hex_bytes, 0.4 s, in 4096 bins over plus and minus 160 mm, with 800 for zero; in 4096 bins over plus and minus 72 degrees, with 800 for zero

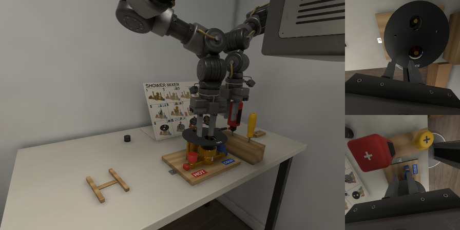R 240 209 710, 1 100 -1, 58 -1 -81, 23. L 122 234 590, 1 100 0, 96 -1 26, 32. Base. Camera 386, 1 29 96, 100 -4 0

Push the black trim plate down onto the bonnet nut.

7347A2A488057FC81ECA88696C78098008063F3B4B800800800
